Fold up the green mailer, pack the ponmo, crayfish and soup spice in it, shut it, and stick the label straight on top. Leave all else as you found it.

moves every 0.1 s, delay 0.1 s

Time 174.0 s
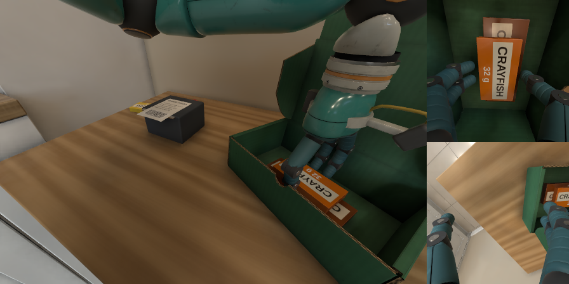C535 R562523251497600504448495585126t500425646i512574647m488574646e608462189 L539549299500600500414500448067t500543645i512458646m488459646e471491330 E546535

L491455501500503500500e497474509
L480467502500507501500e487478510
L467481506500511501500
L457492510500515500500
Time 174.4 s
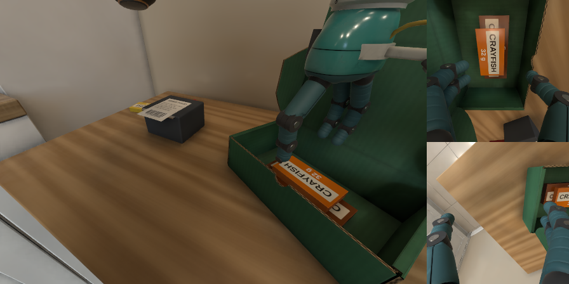C535 R562523251497600504448495585126t500425646i512574647m488574646e608462189 L533532299500600500411500455083t500551645i512450646m488450646e469482334 E546535

L456500518499517500500
L461500528499518501500
L467500536500518501500
L472500542500517500500
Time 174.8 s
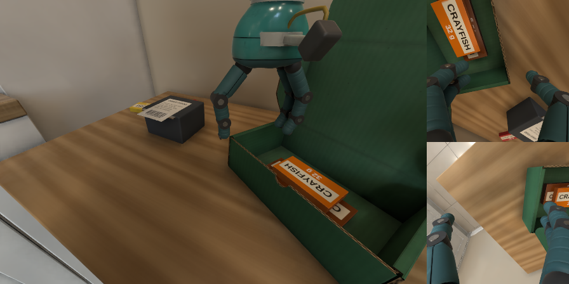C535 R562523251497600504448495585126t500425646i512574647m488574646e608462189 L515531309500600500402500479084t500551645i512450646m488450646e449477338 E546535

L475501545500517500500
L476501546500518500500
L478501547500518500500
L480501548500518500500
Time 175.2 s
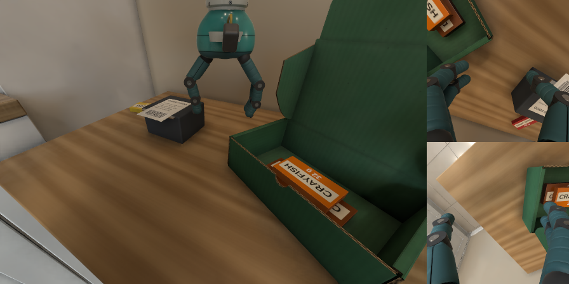C535 R562523251497600504448495585126t500425646i512574647m488574646e608462189 L503531329500600500400500506084t500551645i512450646m488450646e430471338 E546535

L480502548500518500500
L480502548501518500500
L480502548501518500500
L480501548500518500500
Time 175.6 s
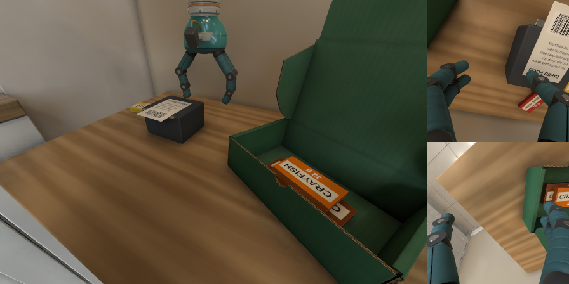C535 R562523251497600504448495585126t500425646i512574647m488574646e608462189 L493532353500600500407500535084t500551645i512450646m488450646e420467335 E546535

L480501549500518500500e497495499
L480502549501518500500
L481502548501518500500
L481502548501518500500
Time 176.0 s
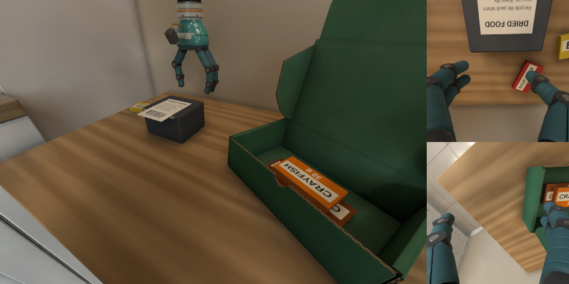C535 R562524251497600504448495585126t500425646i512574647m488574646e608462189 L483533374500600499419500559084t500551645i512450646m488450646e421467335 E546535

L481501549501519500500
L481501546501517500500
L488501527501510500500
L496500509501504500500
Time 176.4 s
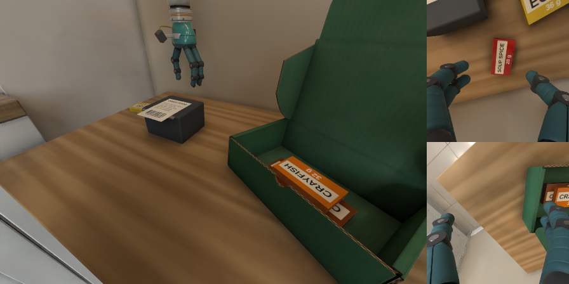C535 R562524251497600504448495585126t500425646i512574647m488574646e608462189 L476533391500600499434501575084t500551645i512450646m488450646e425469337 E546535

hold
hold
L501518500t500494500i500505500m500505500
L501535500t500493500i500506500
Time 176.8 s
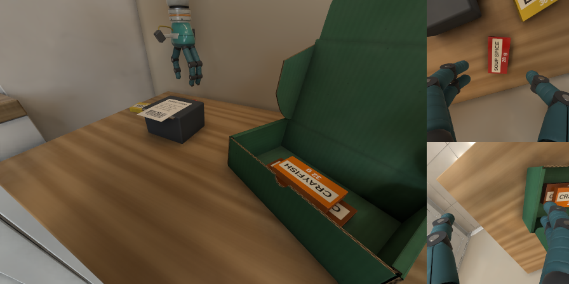C535 R562524251498600504448495585126t500425646i512574647m488574646e608462189 L476534392500600500435500576084t500551645i512450646m488450646e426469337 E546535

L501539500m500505500
L501533501t500498500i500506500m500505500
L501530500i500505500m500505500
L501525500t500499500
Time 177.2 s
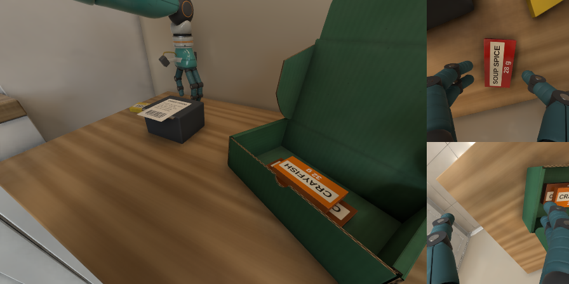C535 R562524251497600504448495585126t500425646i512574647m488574646e608462189 L476550392500600500435500576071t500545645i512457646m488457646e428477337 E546535

L500514500t500496500
Lt500497500i500502500m500502500
L500500500t500497500i500501500m500501500
Lt500497500i500503500m500503500
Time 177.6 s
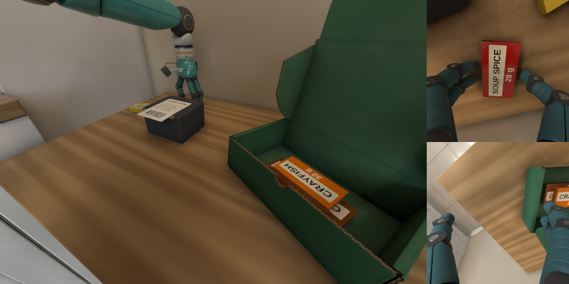C535 R562523251498600504448495585126t500425646i512574647m488574646e608462189 L476555392500600500435500576065t500542645i512460646m488460646e430480336 E546535

L500500500t500496500i500504500m500504500
Lt500495500i500505500m500505500
Lt500495500i500505500m500505500
Lt500495500i500505500m500505500
Lt500495500i500505500m500505500
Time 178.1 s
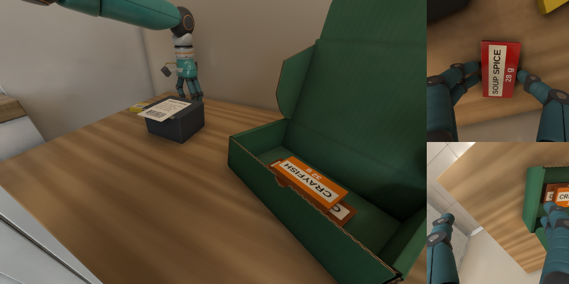C535 R562524251497600504448495585126t500425646i512574647m488574646e608462189 L476555392500600500435500576055t500537646i512465646m488464647e430480336 E546535

Lt500495500i500505500m500505500
Lt500495500i500505500m500505500
Lt500499500i500501500m500501500
Lt500495499i500503500m500503500
Lt500491498i500506499m500506499
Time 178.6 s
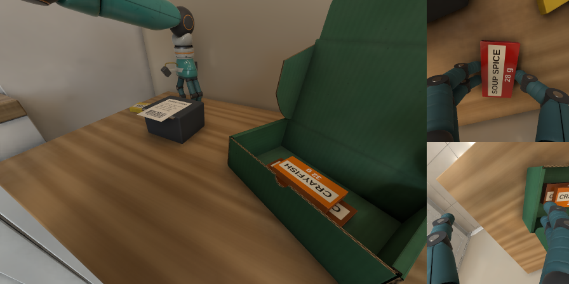C535 R562524251497600504448495585126t500425646i512574647m488574646e608462189 L476555392500600500435500576047t500533646i512469647m488469647e430480336 E546535

Lt500488497i500508498m500508498
Li500508498m500508498
Lt500488497i500510498m500509498
Li500509498
hold
L500498500
L500491500e499492501
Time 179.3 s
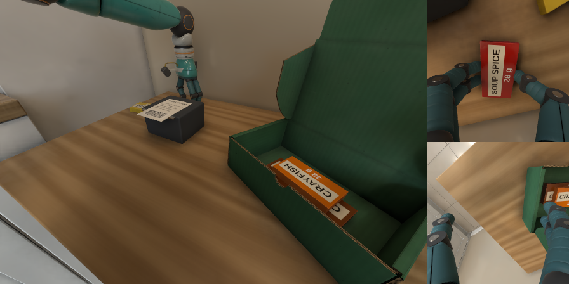C535 R562524251497600504448495585126t500425646i512574647m488574646e608462189 L476555392500600500435500576044t500531645i512470646m488470646e430480336 E546535

L500481500
L500470500
L500463500
L500457500
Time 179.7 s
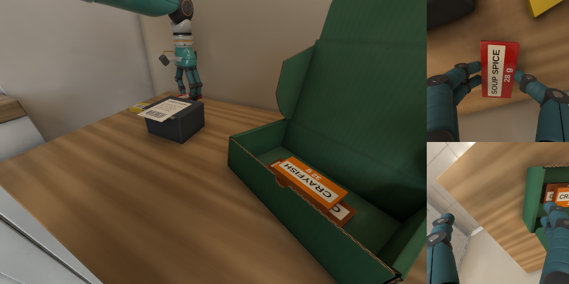C535 R562524251497600504448495585126t500425646i512574647m488574646e608462189 L476543392500600500435500576044t500531645i512470646m488470646e427474337 E546535

L499459500
L500475500
L500492500
hold
